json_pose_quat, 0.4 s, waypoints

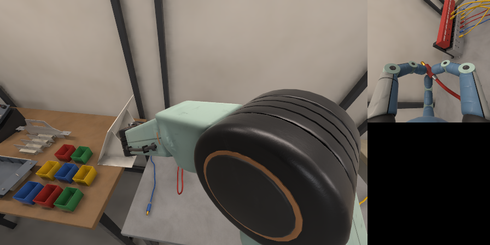R 481 221 1199, 69 -69 -24, -17 17 -97, 14, tips 0 -13 131, 14 7 131, -14 7 131. Base. Camera 54 222 1565, 75 11 -66, 14 -99 0
{"arm": {"position": [0.481, 0.221, 1.199], "rotation": [0.235, -0.302, 0.728, -0.569], "gripper": 0.014, "thumb": [0.000, -0.013, 0.131], "index": [0.014, 0.007, 0.131], "middle": [-0.014, 0.007, 0.131]}, "base": [0.000, 0.000, 0.000]}

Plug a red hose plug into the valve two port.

{"arm": {"position": [0.480, 0.221, 1.198], "gripper": 0.000, "thumb": [0.000, -0.012, 0.131], "index": [-0.001, 0.004, 0.120], "middle": [0.002, 0.002, 0.120]}, "base": [-0.012, -0.066, -0.002]}
